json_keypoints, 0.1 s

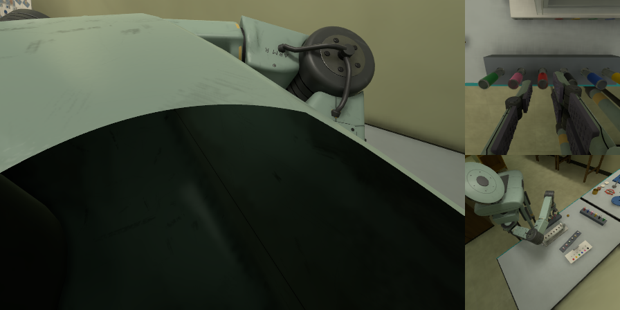R 120 400 125, 0 0 -100, 50 -86 0, 29. Base. Head 60 49. Camera 195 67 477, 33 57 -76, 87 -50 0
{"arm": {"points": [119.8, 400.4, 245.2, 107.4, 421.2, 125.2, 132.0, 378.7, 125.3]}, "base": [0.0, 0.0, 0.000], "head": [1.047, 0.856]}

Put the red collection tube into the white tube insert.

{"arm": {"points": [119.5, 400.2, 226.7, 107.6, 421.7, 106.7, 132.3, 379.3, 106.7]}, "base": [-0.1, 0.1, 0.000]}
